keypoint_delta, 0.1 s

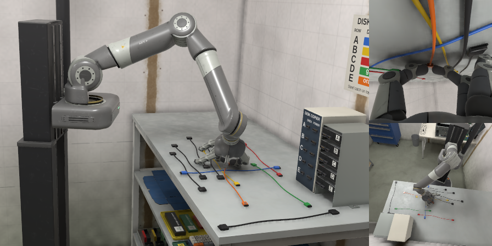R 197 602 1692, 6 75 66, -97 -12 22, 7, tips 0 -17 158, 30 116 164, 0 14 160, -30 115 165. Base. Camera 613, 1 26 97, 100 -5 0

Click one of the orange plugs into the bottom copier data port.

R500501500495499502509502499t500509495i500494505m500485492r500492505
